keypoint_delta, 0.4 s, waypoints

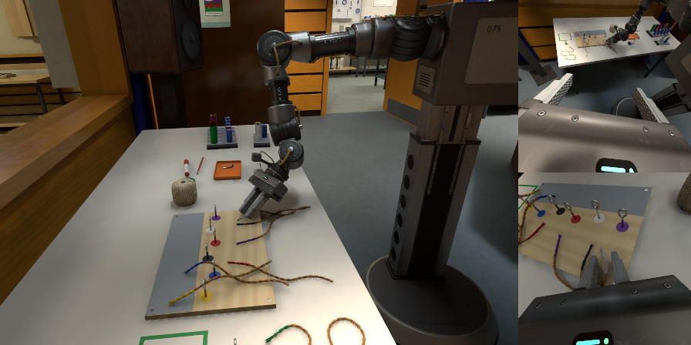R -46 476 777, -64 63 -44, -57 0 82, 24. L 711 35 509, -81 53 26, 34 7 94, 110. Camera 492, -1 42 91, 100 2 0

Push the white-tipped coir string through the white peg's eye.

R488502511524498481513498471 L500500500
